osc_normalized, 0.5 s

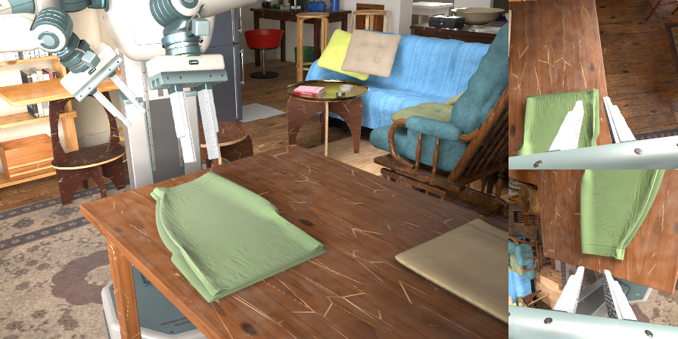R 380 -160 230, -19 56 -80, 7 -81 -58, 35. L 768 -109 253, 37 0 -93, 27 -96 11, 37. Base. Camera 1606 -338 567, -87 33 -37, 37 93 -3

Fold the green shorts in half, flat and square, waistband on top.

[-0.015, 0.040, -0.180, -0.192, 0.174, -0.436, 0.36, -0.440, 0.464, -0.040, -0.154, 0.106, 0.341, 0.30, 0.000, 0.000, 0.000]
